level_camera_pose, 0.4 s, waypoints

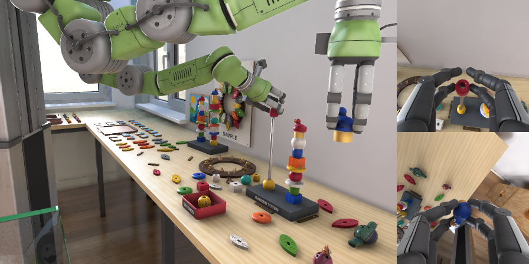R 231 83 457, 0 100 0, -42 0 -91, 17, tips 19 -15 144, 18 18 145, -18 12 144, -18 -17 145. L 246 120 932, 72 50 49, 56 0 -83, 6, tips 18 13 144, 18 -9 142, -18 -19 146, -18 20 146. Base. Camera 1191, 0 22 98, 100 -1 0
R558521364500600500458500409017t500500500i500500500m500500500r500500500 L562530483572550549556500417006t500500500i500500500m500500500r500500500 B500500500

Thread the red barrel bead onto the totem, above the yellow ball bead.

R558521364500600500458500409002t500506498i500483493m500493497r501514494 L562538483572550549556500417006m500512496r500488496
